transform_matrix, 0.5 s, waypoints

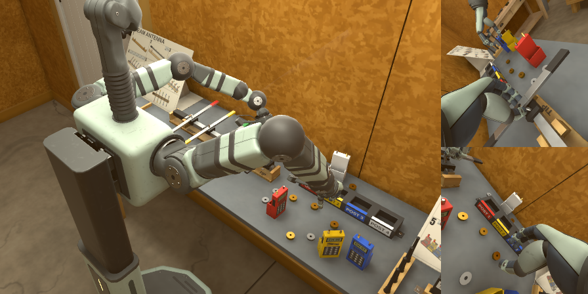R 406 -442 138, 1 0 -100, 100 2 1, 33, tips 13 17 104, 20 62 105, 5 62 105, -8 34 55. L 499 -160 99, -6 2 -100, 7 100 2, 10, tips 13 -27 105, 20 -51 105, 5 -49 106, -8 -35 51. Base. Camera -376 -762 1031, 55 53 -65, 68 -73 -2
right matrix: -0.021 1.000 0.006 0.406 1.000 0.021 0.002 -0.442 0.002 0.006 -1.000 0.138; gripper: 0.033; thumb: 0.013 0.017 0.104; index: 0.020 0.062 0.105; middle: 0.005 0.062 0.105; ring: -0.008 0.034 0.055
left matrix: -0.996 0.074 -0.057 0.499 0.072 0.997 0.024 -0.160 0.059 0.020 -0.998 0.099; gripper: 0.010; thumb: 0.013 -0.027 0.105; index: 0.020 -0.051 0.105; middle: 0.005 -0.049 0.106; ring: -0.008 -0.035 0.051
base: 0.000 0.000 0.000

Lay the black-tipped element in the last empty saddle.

right matrix: -0.021 1.000 0.006 0.406 1.000 0.021 0.000 -0.442 0.000 0.006 -1.000 0.138; index: 0.020 0.063 0.105; middle: 0.005 0.063 0.105; ring: -0.008 0.034 0.056
left matrix: -0.996 0.073 -0.057 0.499 0.072 0.997 0.024 -0.160 0.059 0.020 -0.998 0.082; gripper: 0.000; thumb: 0.013 -0.034 0.103; index: 0.020 -0.048 0.104; middle: 0.005 -0.045 0.104; ring: -0.008 -0.035 0.049
